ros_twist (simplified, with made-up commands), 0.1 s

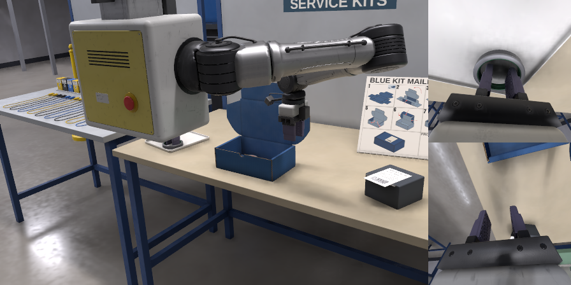R 417 -198 979, 0 0 -100, 100 0 0, 39. L 490 432 822, 0 0 -100, 1 -100 0, 27. Base. Camera -694 -838 1416, 71 62 -33, 64 -77 -7

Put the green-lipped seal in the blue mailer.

right_twist: {linear: {x: 0.000, y: 0.000, z: 0.000}, angular: {x: 0.00, y: 0.00, z: 0.00}}
right_gripper: {position: 0.039}
left_twist: {linear: {x: 0.000, y: 0.000, z: 0.000}, angular: {x: 0.00, y: 0.00, z: 0.00}}
left_gripper: {position: 0.052}
cmd_vel: {linear: {x: 0.000, y: 0.000}, angular: {z: 0.00}}
